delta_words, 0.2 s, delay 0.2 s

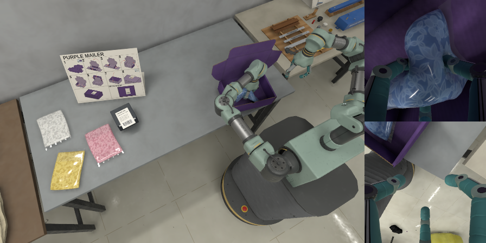R 613 963 763, 0 100 0, 89 0 45, 73, tips 0 -44 147, 38 22 147, -38 22 147. L 394 1142 743, 0 100 0, 97 0 26, 43, tips 0 38 147, 21 -13 148, -22 -12 148. Base. Camera 1978, 0 90 43, 100 0 0

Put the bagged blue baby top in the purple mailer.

R right 0 open 1t500500500i501500500m500500500 L right 0 open 31t500519501i515493503m485492503 B500500500
